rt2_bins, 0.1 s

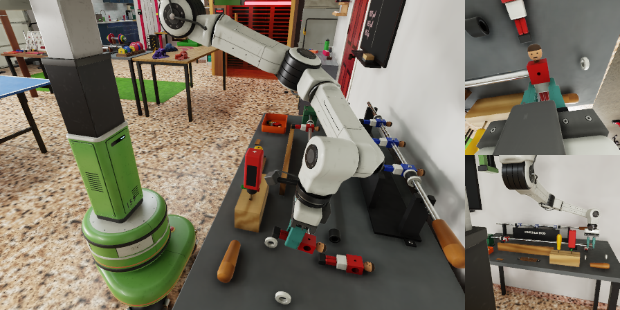R 720 -343 905, -17 0 -99, 0 -100 0, 26. Base. Camera 693 -782 1366, -23 83 -50, 96 26 0

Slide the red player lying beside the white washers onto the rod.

0 128 133 128 128 128 128 201 128 128 128
